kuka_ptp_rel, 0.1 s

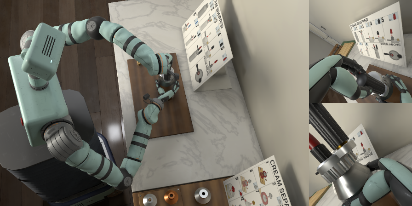R joints 35 33 -33 108 12 -28 130, 577 -35 133, 31 95 -9, 95 -31 0, 74, tips 13 -4 105, 17 83 106, 4 83 105. L joints 131 9 -93 51 137 -131 160, 564 -70 281, 2 3 -100, -63 -78 -3, 26, tips 13 -21 105, 20 -59 105, 5 -60 105. Torso joints 183. Base. Camera 235 -810 1469, 16 45 -88, 92 -38 -3

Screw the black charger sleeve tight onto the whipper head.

R: GRIP(59.3)
L: PTP_REL {A1 -0.27, A2 1.24, A3 0.74, A4 2.43, A5 -1.65, A6 1.12, A7 -1.20}
L: GRIP(10.2)
L: SET_thumb({thumb_x 1.0, thumb_y -3.9, thumb_z -1.8})
L: SET_index({index_x 0.1, index_y 2.7, index_z -0.9})
L: SET_middle({middle_x 0.0, middle_y 2.7, middle_z -1.2})
